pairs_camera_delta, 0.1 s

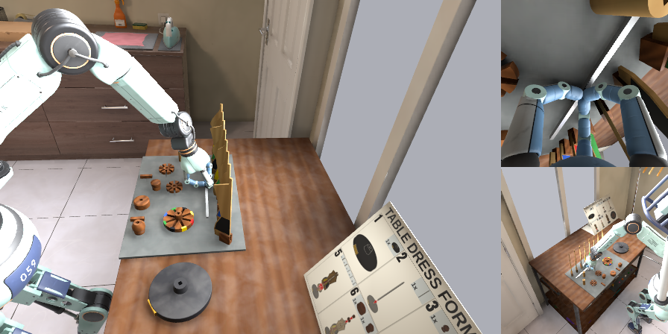R -150 60 1060, 27 73 63, 95 -29 -7, 2, tips 0 -12 132, 7 2 131, -7 3 132. Base. Camera 717, 7 -79 -61

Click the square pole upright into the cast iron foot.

position x=+1 y=-6 z=-5 grip=-2 thumb thumb_x=+0 thumb_y=+2 thumb_z=-2 index index_x=-5 index_y=-1 index_z=-2 middle middle_x=+4 middle_y=-2 middle_z=-3
